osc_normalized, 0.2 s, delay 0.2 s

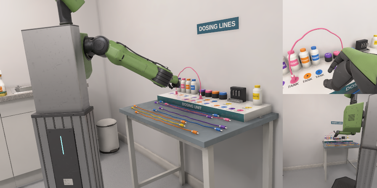R 486 -505 933, 64 -10 -76, 4 -99 16, 11, tips 15 28 124, 15 65 126, 6 44 74, -10 40 66. Base. Camera -1115 -564 1220, 97 18 -19, 16 -98 -9

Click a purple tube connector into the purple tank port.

[0.000, 0.000, 0.000, 0.000, 0.000, 0.000, 0.76, 0.000, 0.000, 0.000, 0.000, 0.000, 0.000, 0.000, 0.000, 0.000, 0.000, 0.000, 0.000, -0.005, 0.000, 0.000]
